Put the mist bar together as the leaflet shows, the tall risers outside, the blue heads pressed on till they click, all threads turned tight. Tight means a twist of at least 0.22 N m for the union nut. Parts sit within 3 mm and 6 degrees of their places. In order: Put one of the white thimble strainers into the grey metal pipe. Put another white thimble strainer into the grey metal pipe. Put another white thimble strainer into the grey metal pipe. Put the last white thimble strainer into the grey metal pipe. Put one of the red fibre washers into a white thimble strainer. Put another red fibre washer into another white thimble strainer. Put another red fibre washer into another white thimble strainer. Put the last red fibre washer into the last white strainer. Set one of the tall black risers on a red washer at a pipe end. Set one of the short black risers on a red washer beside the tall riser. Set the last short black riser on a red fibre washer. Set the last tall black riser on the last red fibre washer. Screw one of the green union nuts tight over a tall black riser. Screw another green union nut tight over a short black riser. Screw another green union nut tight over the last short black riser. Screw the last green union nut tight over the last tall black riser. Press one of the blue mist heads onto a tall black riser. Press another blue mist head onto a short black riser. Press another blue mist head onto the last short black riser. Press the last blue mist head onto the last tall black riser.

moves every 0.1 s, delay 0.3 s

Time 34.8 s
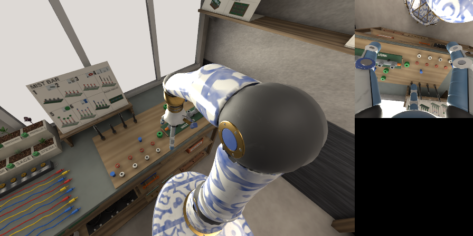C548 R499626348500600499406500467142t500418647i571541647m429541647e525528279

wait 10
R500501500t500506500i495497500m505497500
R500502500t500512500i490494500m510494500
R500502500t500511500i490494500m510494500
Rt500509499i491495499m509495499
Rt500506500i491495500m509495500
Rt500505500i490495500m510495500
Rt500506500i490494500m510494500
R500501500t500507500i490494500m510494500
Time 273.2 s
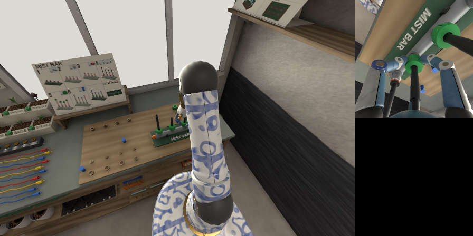C548 R511663391499600500466499594031t500477646i521512647m479513646e512547329

R500498499500531500500i472486483m523484486
R500498499500529500500i472487484
R500498499500528500500t500514494i478490489m517488491
R501498500500528500500t500516493i476488487m520486489
R501498499500528500500t500519491i474486484m522485486
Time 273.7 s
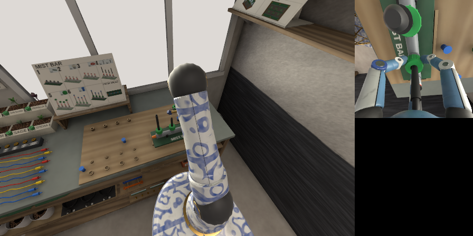C548 R511663391499600501539500592031t500477646i521512647m479513646e506548328

R500498499500529500500t500520490i472486483m524484485
R500498499500529500500t500518492i475487486m521486488e487504498
R500498499500528500500t500520491i473486484m524485486
R500498499500528500500t500520490i472486483m524484485
R500498499500529500500
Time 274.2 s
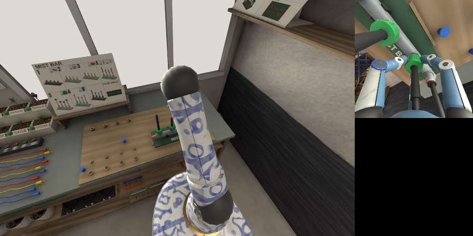C548 R511663391499600501580500560032t500477646i521512647m479512646e501549327

R500498500500529500500
R500498500500528500500
R500498499500528500500t500516493i476488487m519486489
R500498499500528500500t500514494i479490489m516488491
R500498500500529500500m517488491
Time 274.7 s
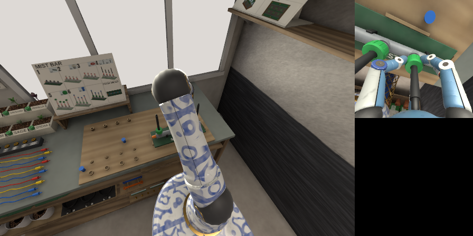C548 R511663391500600501599500512031t500477646i520512647m479512646e496551327

R500498500500529500500t500517492i475489487m519486489
R500498500500529500500t501519491i473488485m522484487
R500498500500529500500t501520490i471488483m523482485
R500498500500524500500
R500498500500516500500i470489483m521481486
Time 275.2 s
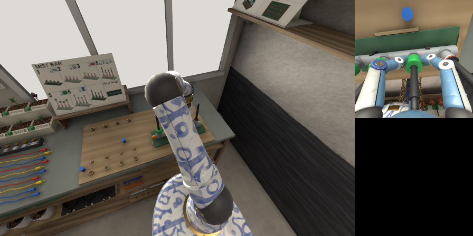C548 R511663391500600500592500462032t500476646i521511647m480513646e491554327

R500500500500499500500t501520490i469491483m520480485
hold
Rm520478485
hold
hold
